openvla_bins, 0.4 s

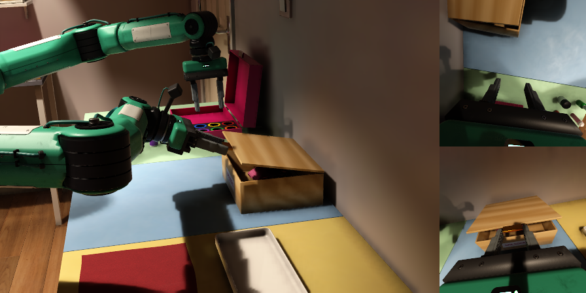R 1 -2 1252, 92 30 27, 17 32 -93, 44. L -28 -110 1467, 11 96 24, -98 14 -13, 53. Base. Camera 1312, -4 -94 -33

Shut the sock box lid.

126 151 135 127 127 131 97 128 128 128 128 128 128 124 128 128 128
